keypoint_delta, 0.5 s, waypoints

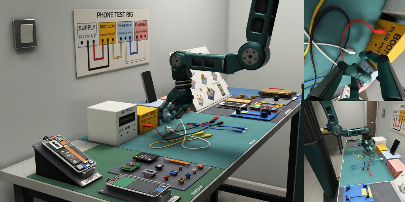R 67 407 1488, -32 86 40, -54 -51 67, 35, tips 0 30 107, 20 12 152, -21 12 152. Base. Camera 454, 0 22 98, 100 1 0

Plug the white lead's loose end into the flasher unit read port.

R503537495492494509498496502t500500500i500500500m500500500 B500500500
